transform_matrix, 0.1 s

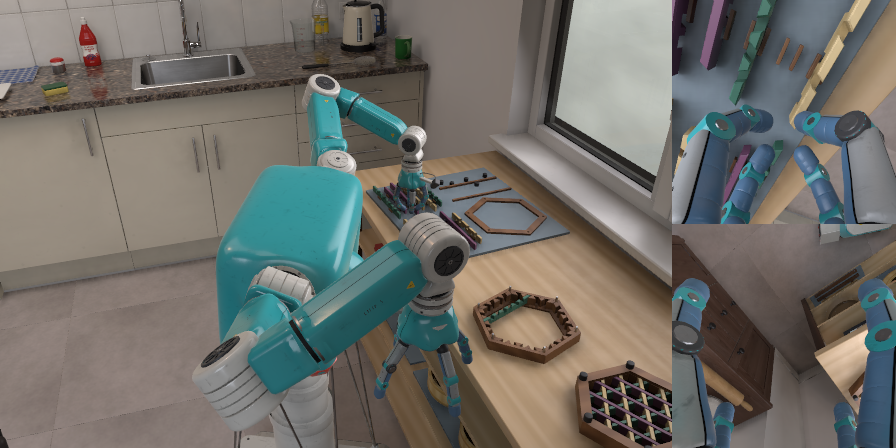R 302 -445 344, 0 0 -100, 83 56 0, 126, tips 0 -73 123, 72 0 123, 0 72 123, -72 0 123. L 246 526 74, 1 0 -100, 15 -99 0, 26, tips 0 20 123, 20 0 123, 0 -19 123, -20 0 123. Base. Camera 292 -1094 974, -14 85 -51, 99 15 -3
right matrix: -0.564 0.826 -0.003 0.302 0.826 0.564 0.000 -0.445 0.002 -0.003 -1.000 0.344; gripper: 0.126; thumb: 0.000 -0.073 0.123; index: 0.072 0.000 0.123; middle: 0.000 0.072 0.123; ring: -0.072 0.000 0.123
left matrix: 0.989 0.146 0.012 0.246 0.146 -0.989 -0.003 0.526 0.011 0.005 -1.000 0.074; gripper: 0.026; thumb: 0.000 0.020 0.123; index: 0.020 0.000 0.123; middle: 0.000 -0.019 0.123; ring: -0.020 0.000 0.123
base: 0.000 0.000 0.000

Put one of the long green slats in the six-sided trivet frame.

right matrix: -0.564 0.826 -0.002 0.303 0.826 0.564 0.000 -0.445 0.001 -0.002 -1.000 0.344
left matrix: 0.999 -0.054 0.004 0.211 -0.054 -0.999 0.001 0.579 0.004 -0.001 -1.000 0.075; thumb: 0.000 0.020 0.122; middle: 0.000 -0.020 0.123
